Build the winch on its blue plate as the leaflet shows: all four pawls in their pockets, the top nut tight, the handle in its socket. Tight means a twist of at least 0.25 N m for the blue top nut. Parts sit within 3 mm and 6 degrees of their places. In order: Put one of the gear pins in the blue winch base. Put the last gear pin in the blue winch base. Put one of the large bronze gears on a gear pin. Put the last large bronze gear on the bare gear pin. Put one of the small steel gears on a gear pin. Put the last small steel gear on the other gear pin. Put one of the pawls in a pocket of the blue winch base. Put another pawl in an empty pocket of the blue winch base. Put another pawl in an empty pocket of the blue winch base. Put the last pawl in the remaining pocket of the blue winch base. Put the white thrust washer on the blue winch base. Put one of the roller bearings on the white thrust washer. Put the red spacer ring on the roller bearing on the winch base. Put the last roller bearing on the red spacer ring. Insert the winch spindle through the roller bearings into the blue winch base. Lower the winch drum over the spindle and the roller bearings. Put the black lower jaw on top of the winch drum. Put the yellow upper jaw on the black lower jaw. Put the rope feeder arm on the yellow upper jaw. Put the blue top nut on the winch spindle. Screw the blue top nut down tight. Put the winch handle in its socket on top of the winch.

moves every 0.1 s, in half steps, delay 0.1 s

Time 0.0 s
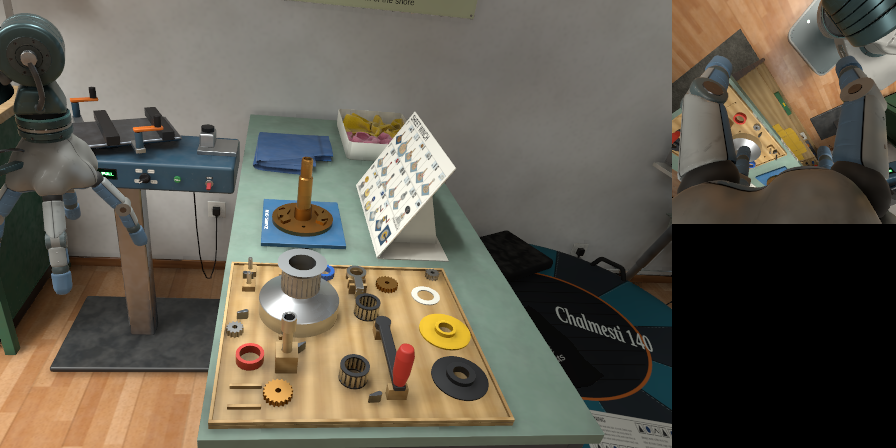C530 R414603399500600500465500594160t500407658i593500658m500593658r407500658e355571372

hold
R500494500
R500482500e500482500
R500466500e500464500
R500452500e500454500
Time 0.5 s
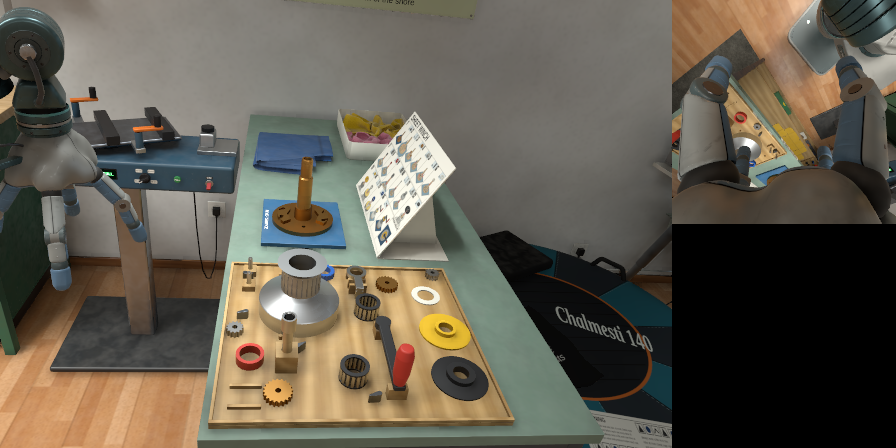C530 R414601399500600500465500594160t500407658i593500658m500593658r407500658e355570373

R500446500e503454503
R500448500e503456503
R500456500e500458500
R500460500e499458498
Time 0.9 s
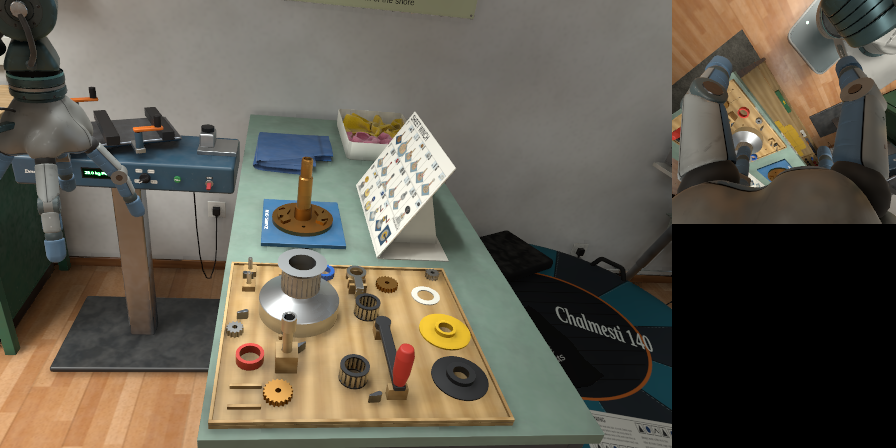C530 R414590399500600500465500594160t500407658i593500658m500593658r407500658e356560373

R500460500e499456498
R500466500e497456497
R500480500e495470498
R500494500
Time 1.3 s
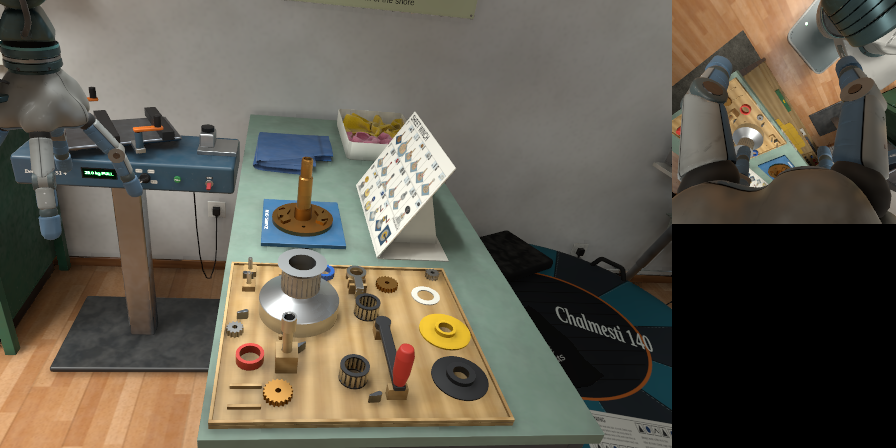C530 R414582399500600500465500594160t500407658i593500658m500593658r407500658e355550372

hold
hold
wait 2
B500500501
B502500506
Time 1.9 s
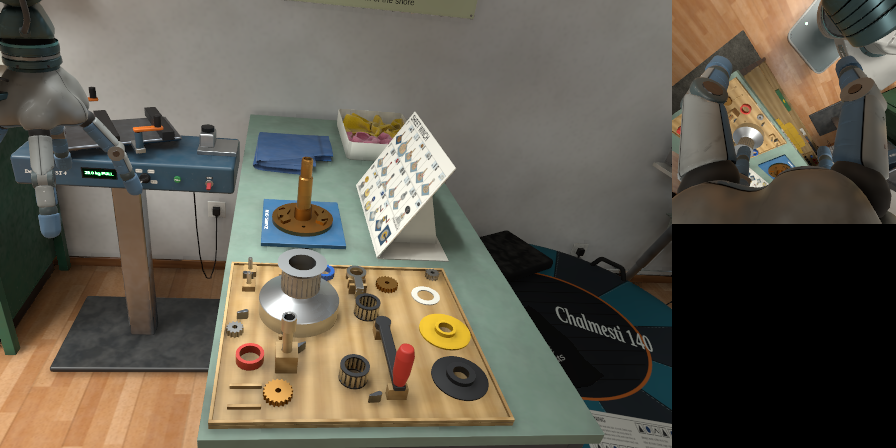C530 R414582399500600500465500594160t500407658i593500658m500593658r407500658e355550372

B505500516
B508500527
B511500537
R501500502 B514501546
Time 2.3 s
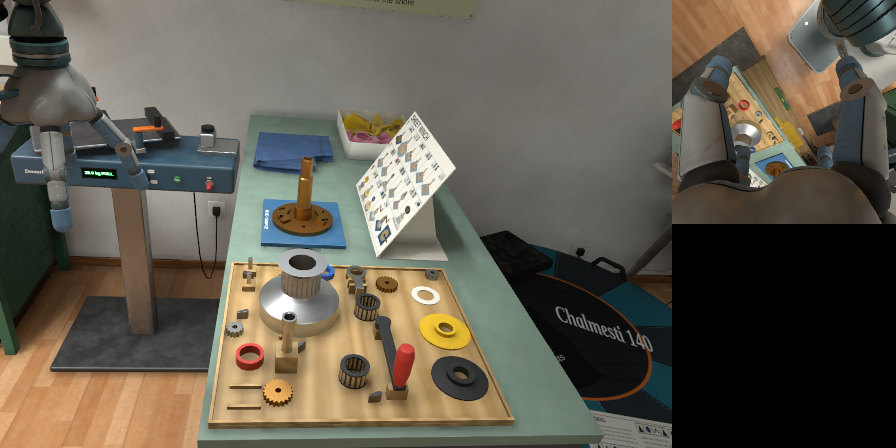C530 R416582405500600500460500592160t500407658i593500658m500593658r407500658e359550376

B516501554
B518501560
R498500501 B520501566
B522502572
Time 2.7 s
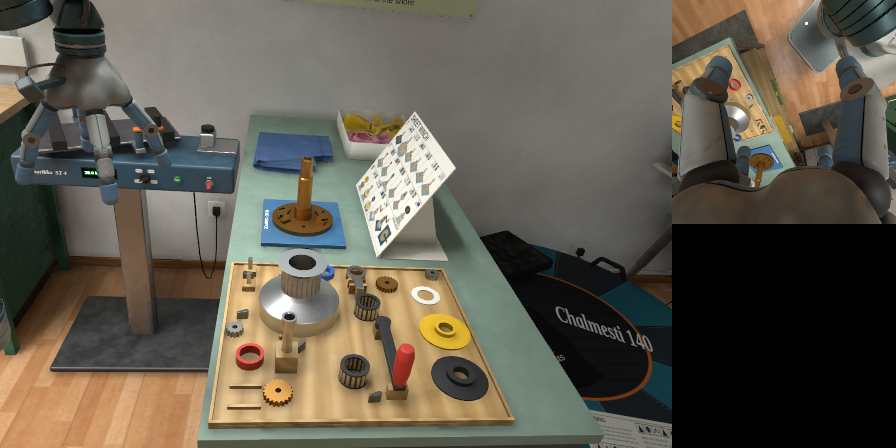C530 R419582425500600500445500584160t500407658i593500658m500593658r407500658e369550388

R499500503 B523502576
B524502577
B524502578
B524502579
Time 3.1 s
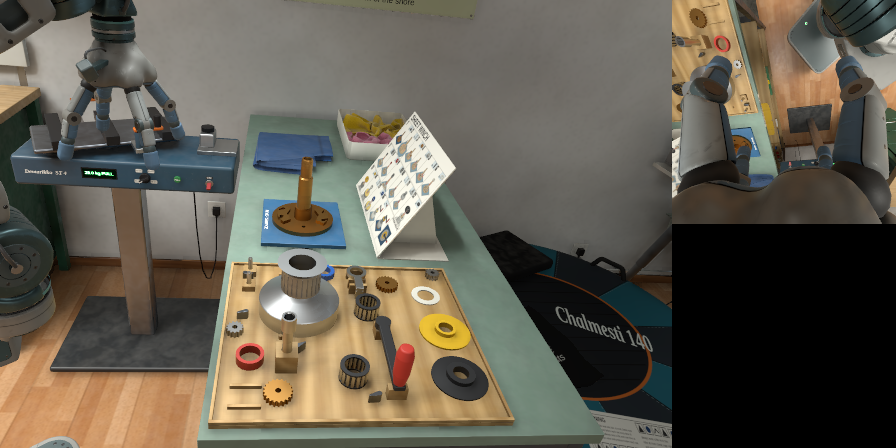C530 R419583449500600500429500571160t500407658i593500658m500593658r407500658e377550400

B524502578
B523502576
B522502572
B521502567
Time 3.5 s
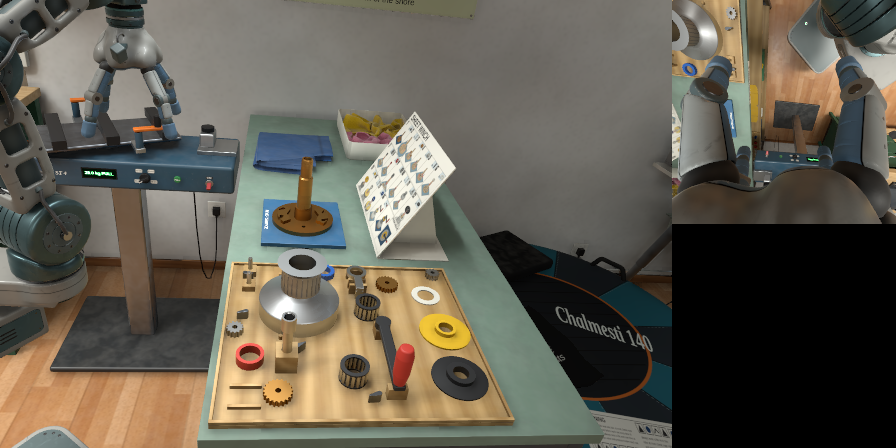C530 R411583480500600500413500549160t500407658i593500658m500593658r407500658e384550424

B519501561
B516501554
B514501547
B512501539
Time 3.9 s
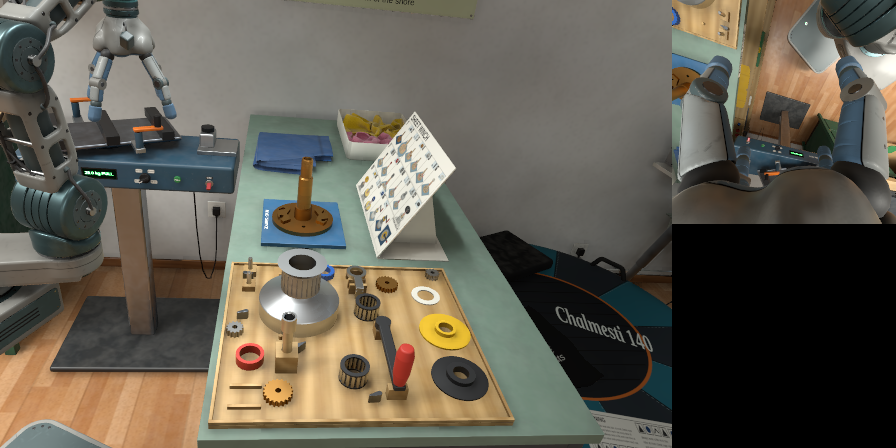C530 R401583499500600500406500533160t500407658i593500658m500593658r407500658e385550438

R502500499 B509501529
B506501519
B503501509
B501501500
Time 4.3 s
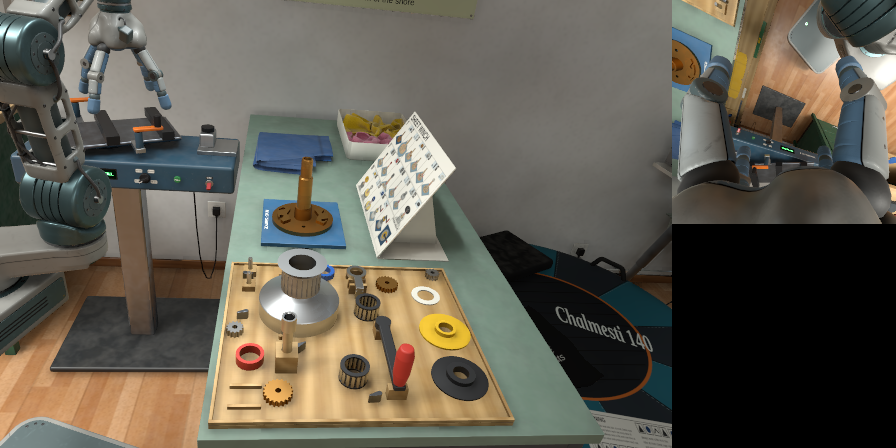C530 R396583506500600500403500526160t500407658i593500658m500593658r407500658e384550443

B502501491
B504501482
B507500473
R502500499 B509500465
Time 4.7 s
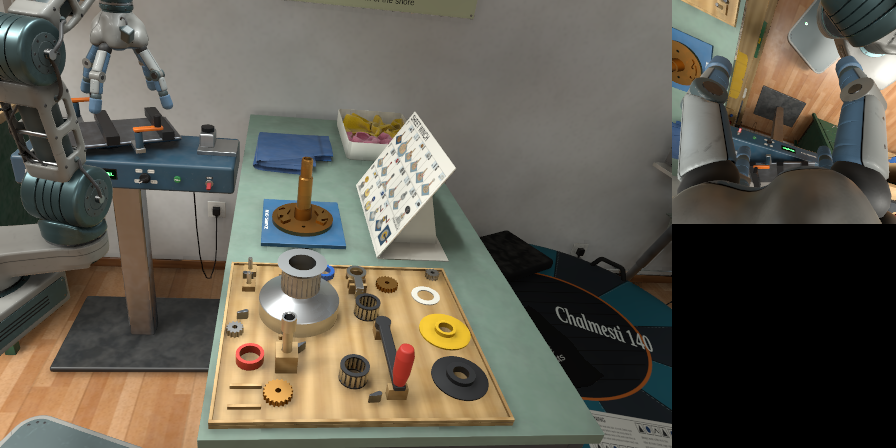C530 R398582506500600500404500528160t500407658i593500658m500593658r407500658e385550443

B511500457
B513500450
B515500442
R503500501 B517500436
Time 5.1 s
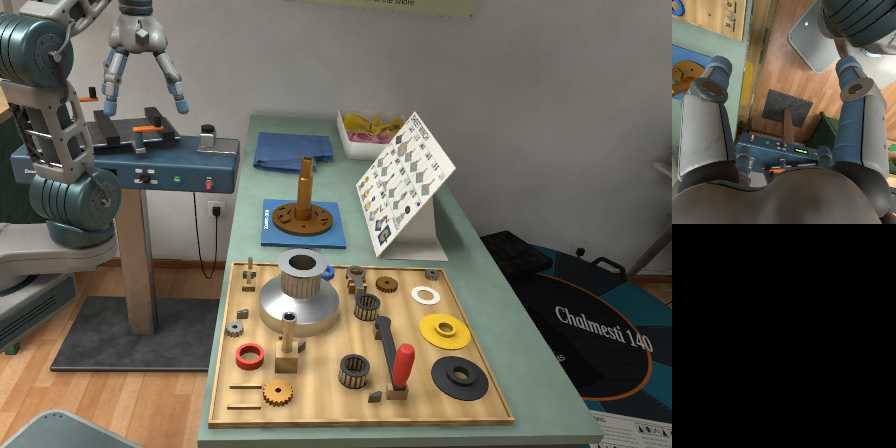C530 R411582503500600500409500541160t500407658i593500658m500593658r407500658e389550442

B518499429
B519499424
B520499420
B522499417
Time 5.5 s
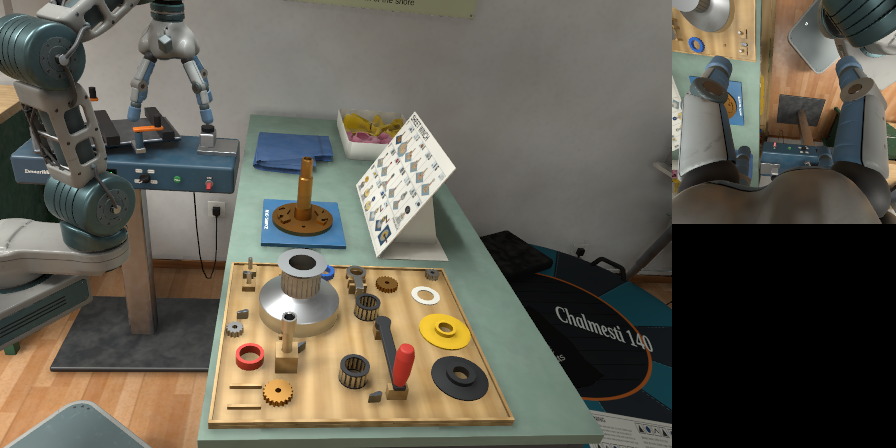C530 R428582495500600500419500558160t500407658i593500658m500593658r407500658e395550440

R500500500 B523498413
B523498411
B522498411
B522498412
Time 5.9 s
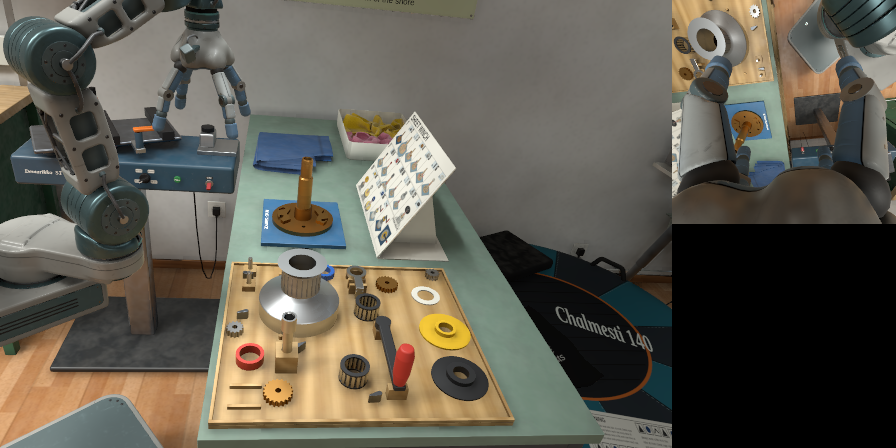C530 R444582483500600500433500574160t500407658i593500658m500593658r407500658e399550437

B523498414
B522498416
B521498419
B520498423
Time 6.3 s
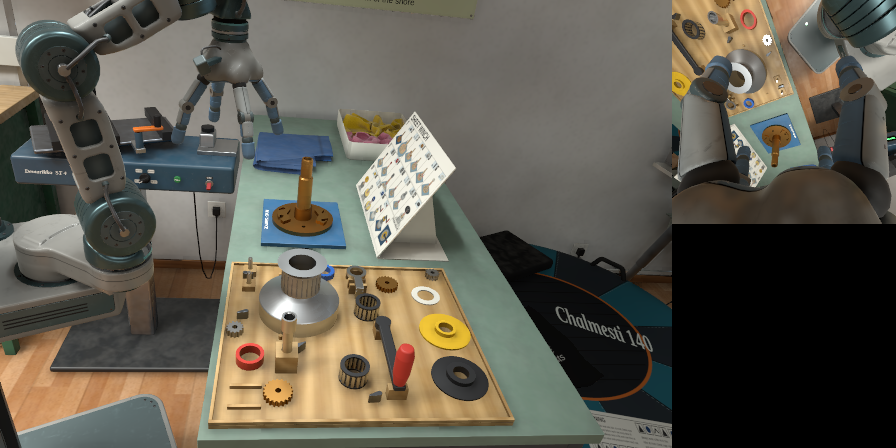C530 R461583463500600500457500590160t500407658i593500658m500593658r407500658e405550430

B519498429
B518498435
B516498441
B514499448
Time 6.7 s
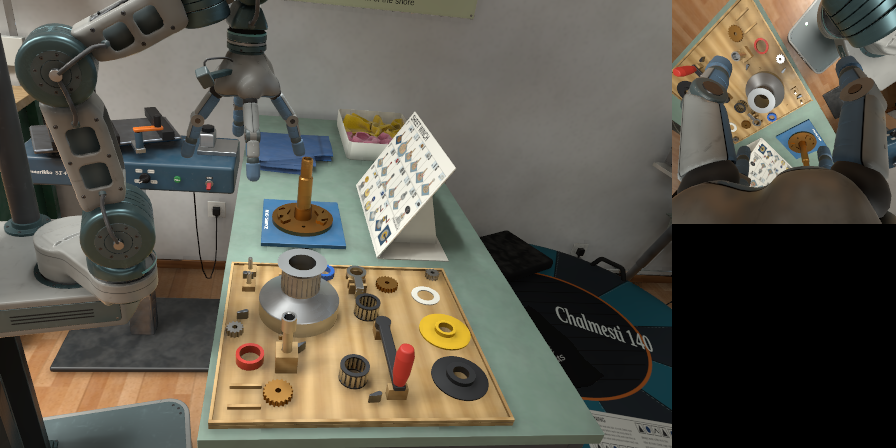C530 R468582448500600500474500597160t500407658i593500658m500593658r407500658e407550427

B512499456
B510499464
B508499471
R499500503 B506499480
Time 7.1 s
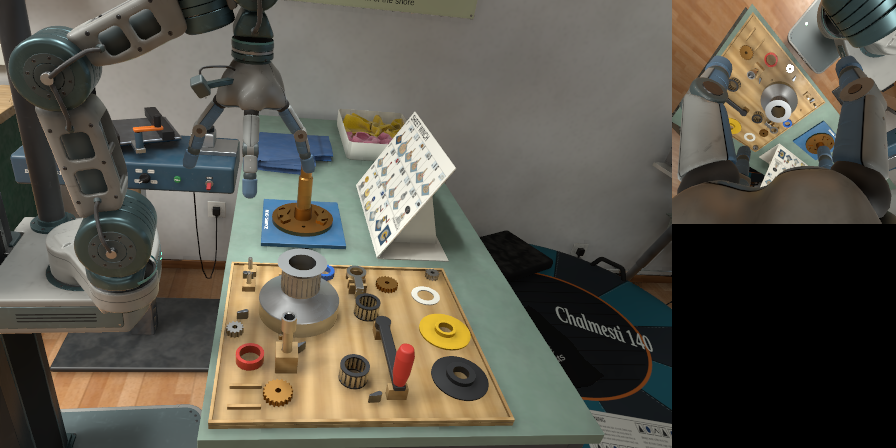C530 R472582435500600500488500599160t500407658i593500658m500593658r407500658e408550423

B504499488
B503499496
B509499500
B518499501
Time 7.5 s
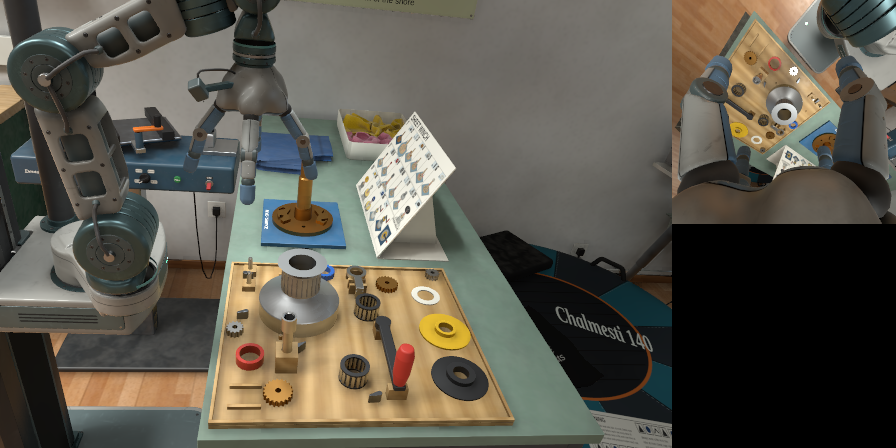C530 R473582432500600500492500600160t500407658i593500658m500593658r407500658e410550422

B521499502
B514499503
hold
hold
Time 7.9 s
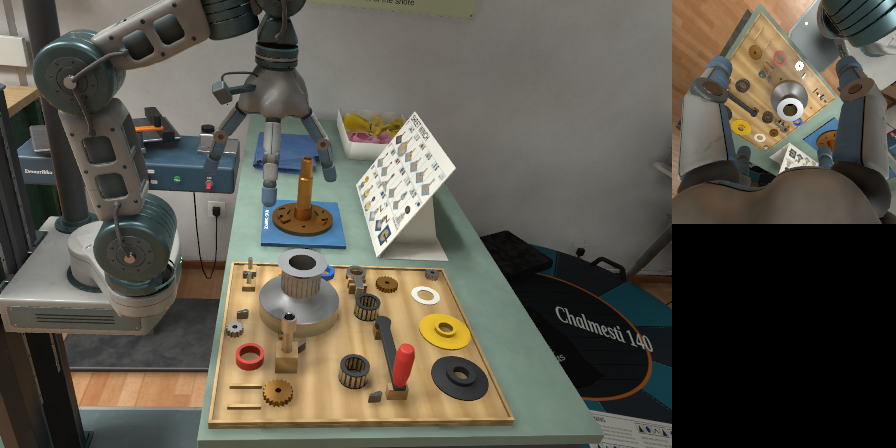C530 R481583432500600500492500600160t500407658i593500658m500593658r407500658e416550422

hold
hold
R508514518500502500500t500505500i495500500m500495500r505500500 B500500500
R514530537500506500500t500511500i489500500m500489500r511500500
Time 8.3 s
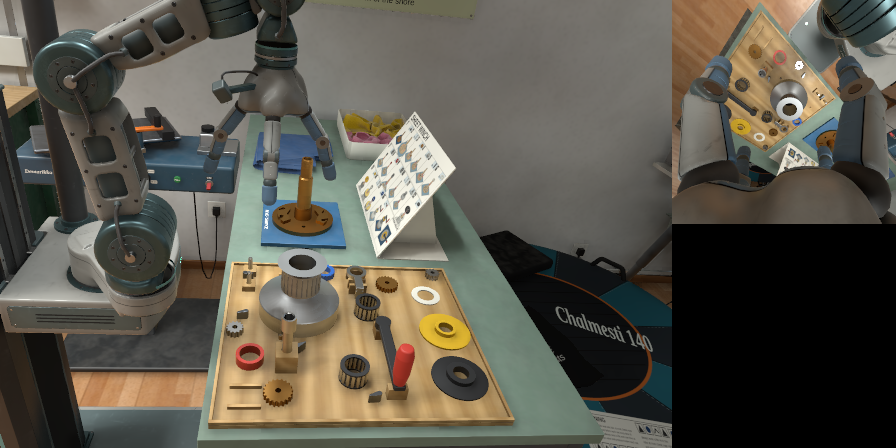C530 R480583433500600500492500600160t500407658i593500658m500593658r407500658e416550423

R522550560500508500500t500512500i488500500m500489500r512500500
R522560575500510500500t500502500i495500501m500495501r505500501
R513564584500510500500t500510502i483500503m500483503r517500503
R505564590502512499500t500509499i492500499m500492499r508500499
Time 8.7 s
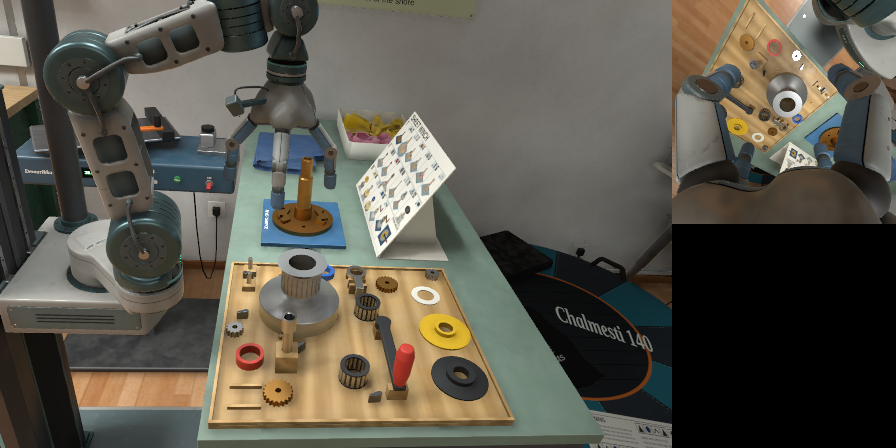C530 R484593446500600499498501600147t500417658i582500658m500583658r418500658e420550424

R496564591502512499500t500510499i492500498m500492498r508500498
R489562590502512499500t500507499i496500498m500496498r504500498
R484554583502510499500t500511500i491500499m500491499r509500499e514506518
R481548576502510499500t500511500i489500500m500489500r511500500e514504518
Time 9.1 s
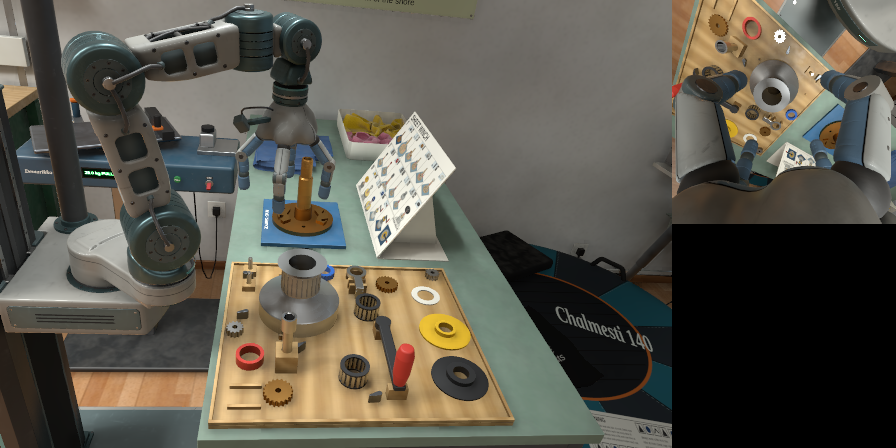C530 R483607464500600500507500600124t500429658i572500658m500572658r428500658e424550426

R476546579502508499500t500511500i488500500m500488500r512500500
R471552583502510499500t500510500i488500500m500488500r512500500
R467558584503510501500t500512500i488500500m500488500r512500500
R464564582503512503500t500511500i488500500m500488500r512500500
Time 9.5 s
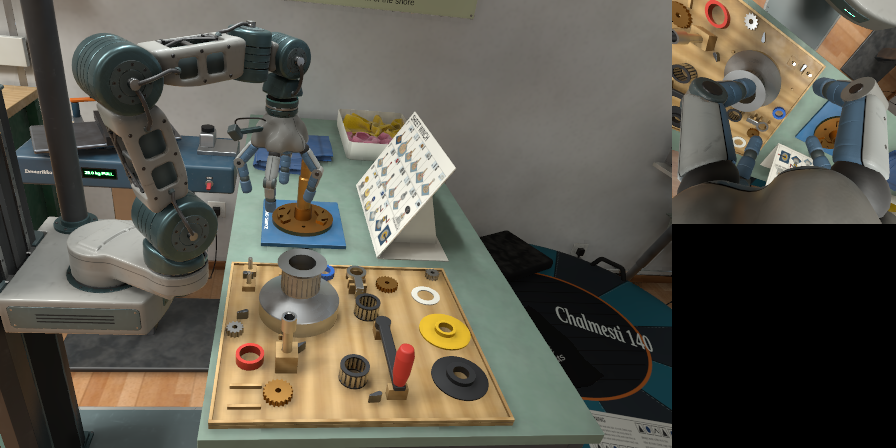C530 R478617481500600500514500599096t500443658i558500658m500558658r442500658e429551430

R460574563506512504500t500512500i488500500m500488500r512500500
R461584541509514505500t500503500
R467586506511514506500t500508498i489500498m500489498r511500498
R474584466514512507500t500505500i495500500m500495500r505500500
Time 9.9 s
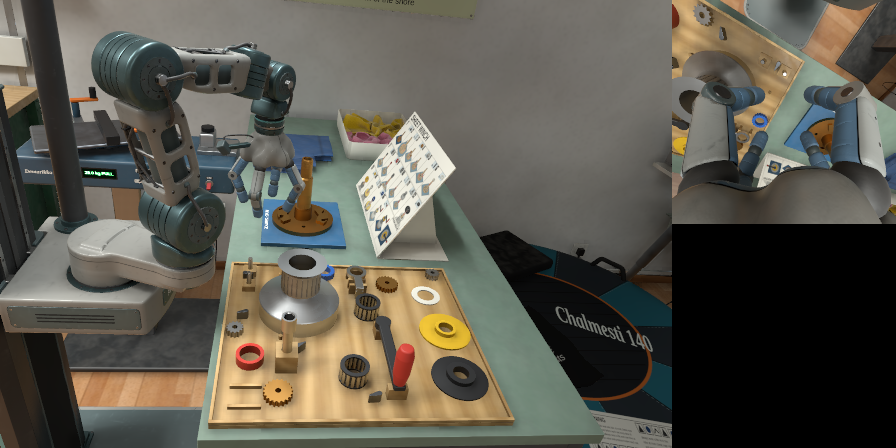C530 R471631492499600502522498598074t500454658i547500658m500547658r453500658e432550433

R483574436515510509500t500512500i488500500m500488500r512500500e479496461
R490558423515506509500t500511501i489500501m500489501r511500501e478492460
R495542428511504506500t500512500i488500500m500488500r512500500e479492468
R498528446509504505500t500512500i488500500m500488500r512500500e484494479
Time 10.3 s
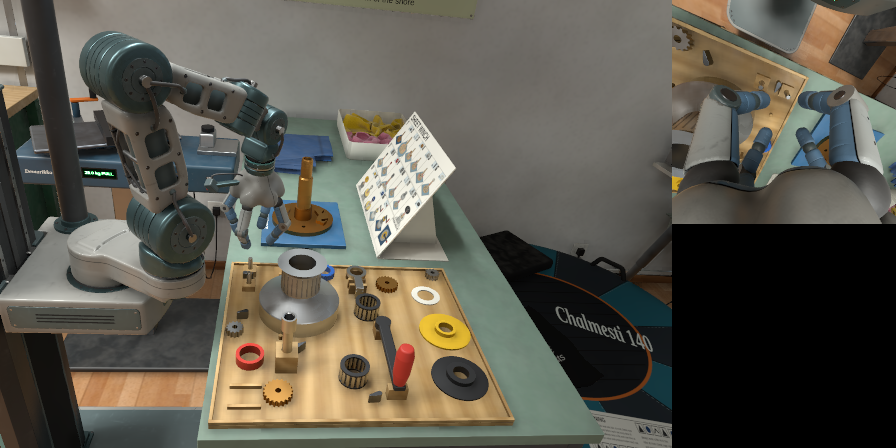C530 R467646482494599511529491595052t500464658i536500658m500536658r464500658e428550427

R498516466t500510499i490500499m500490499r510500499
Rt500507497i489500496m500489496r511500496
R500502496t500504500i496500500m500496500r504500500
Rt500503499i494500498m500494498r506500498
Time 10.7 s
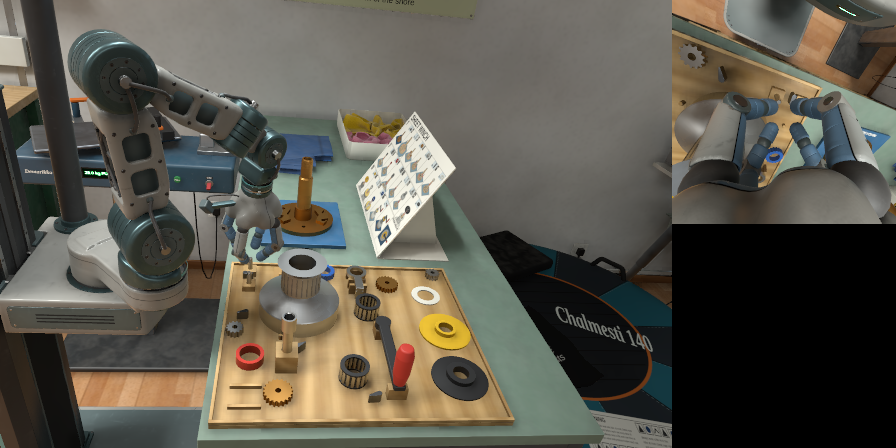C530 R467650474492599515531488594025t500478656i522500656m500522656r478500656e426549424

R500500500t500510496i485500493m500485493r515500493
Rt500501499i498500499m500498499r502500499
R501502502t500506497i490500495m500490495r510500495
R500516500t500496502i505500503m500505503r495500503
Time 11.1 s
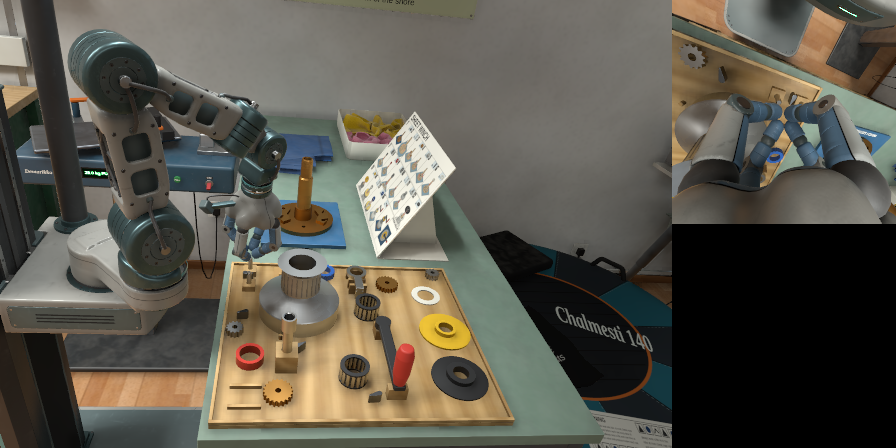C530 R467650474492599515531488594012t500483654i514500653m500514653r487500653e426549424

R499532498t500503499i495500498m500495498r505500498
R499540498t500507497i489500495m500489495r511500495
R502542499t500497503i507500504m500507504r493500504
R502542499t500497502i503500502m500502502r497500502
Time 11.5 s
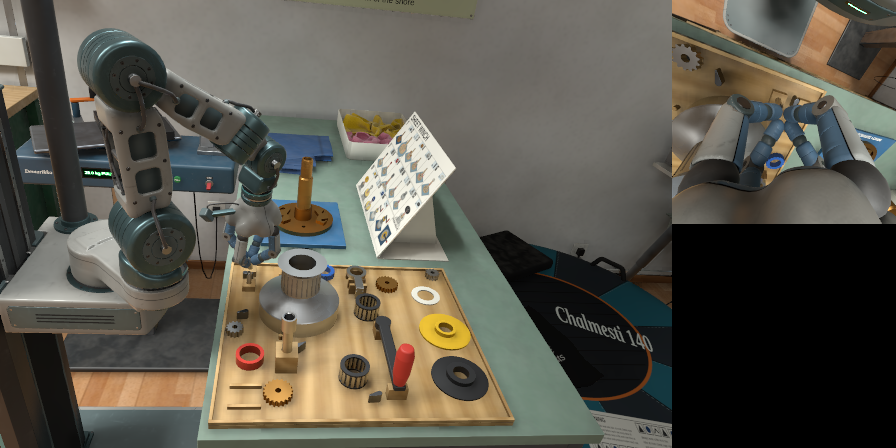C530 R467656474492599515531488594007t500485653i511500652m500512652r489500652e429549426

R500540500t500493504i510500505m500509505r490500505e529504511
R499532498502500499500
R495524498m500505502
R501512502
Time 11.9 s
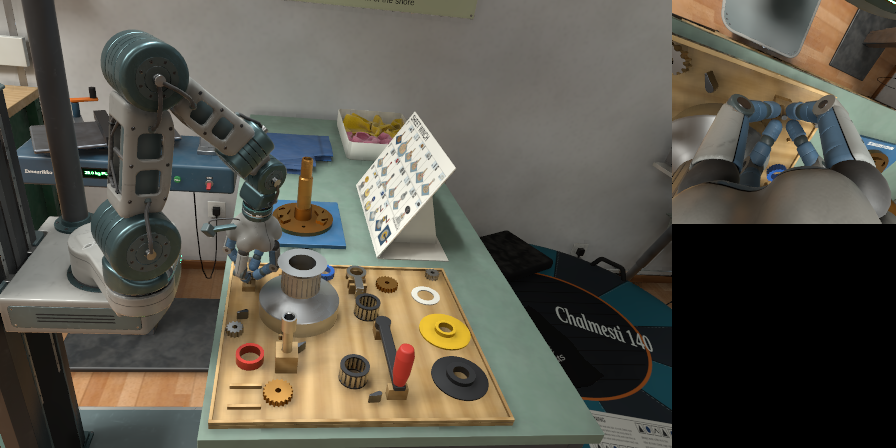C530 R467665474492598515531488594020t500480657i519500657m500519657r481500657e435549430

hold
hold
Rt500505500i495500500m500495500r505500500
hold
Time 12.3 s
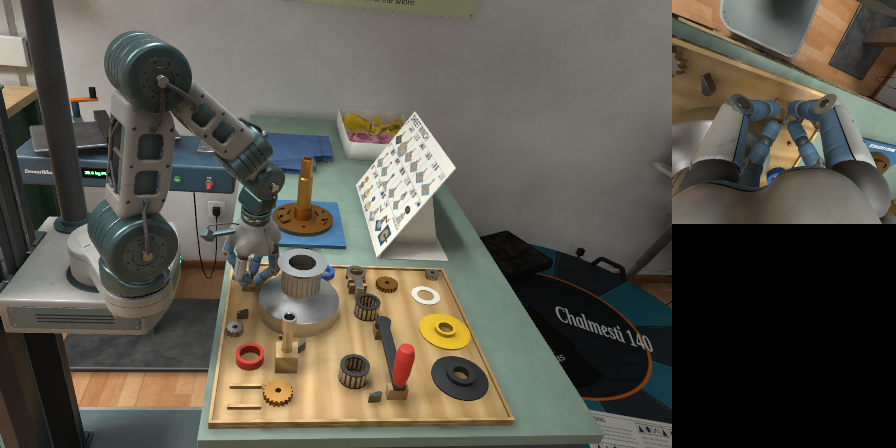C530 R467666474492598516531487594022t500479658i520500657m500521657r480500657e436549430

Rt500505500i495500500r505500500
Rt500505500i495500500m500495500r505500500
Rt500505500i495500500m500495500r505500500
Rt500505500i495500500m500495500r505500500
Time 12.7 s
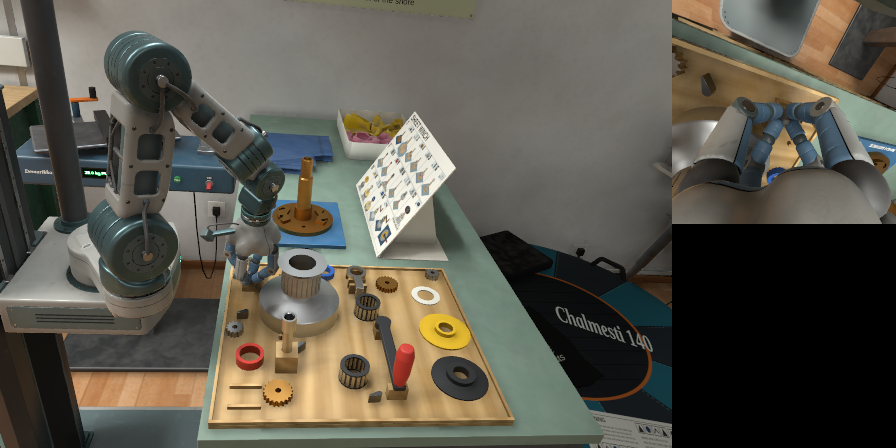C530 R467666474492598516531487594010t500486658i514500658m500515657r486500658e436549430

Rt500501499i499500499m500499499r501500499
Rt500505497i492500496m500492496r508500496
Rt500509494i485500491m500486491r514500491
Rt500512493i482500489m500482489r518500489
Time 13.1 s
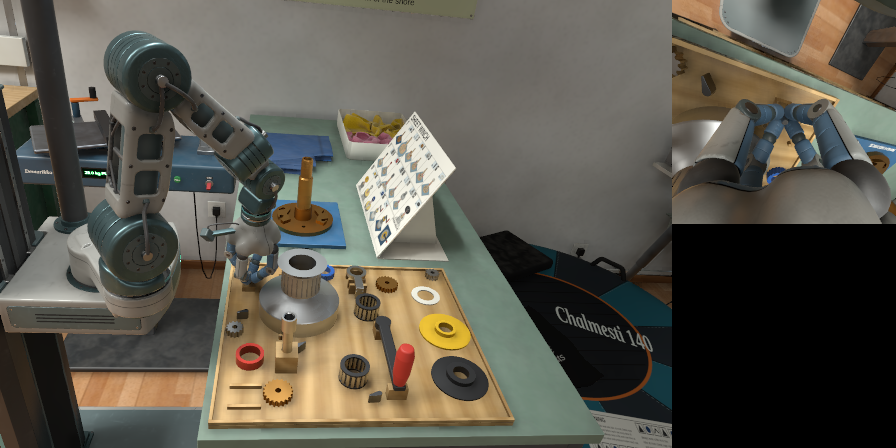C530 R467666474492598516531487594006t500488657i513500657m500513657r487500657e436549430

hold
hold
R500476500
R502454505
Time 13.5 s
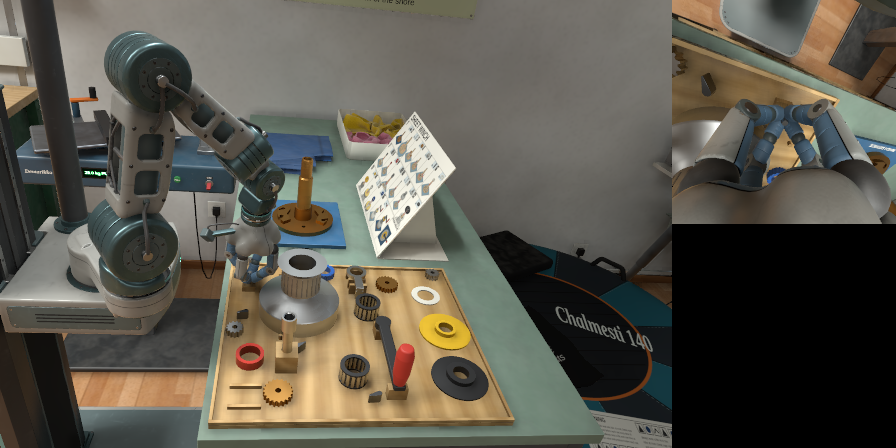C530 R467665474492598516531488594004t500489657i512500657m500512657r488500657e435549429

R515440524496504500500
R528444549491510500500
R545454577490514498500
R552470593492516497500
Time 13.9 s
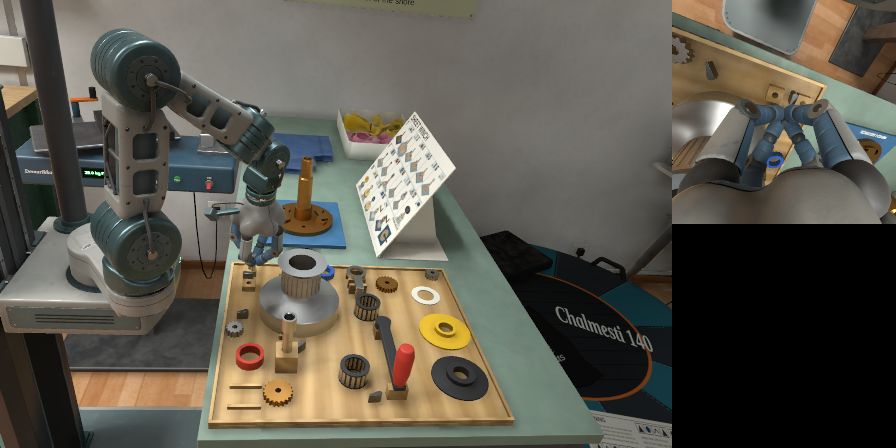C530 R471654481493599512535491593004t500489657i512500657m500512657r488500657e435549431

R555486600494518496500
R555498605497520497500
R551506606499518498500
R547510606502518499500e553524581
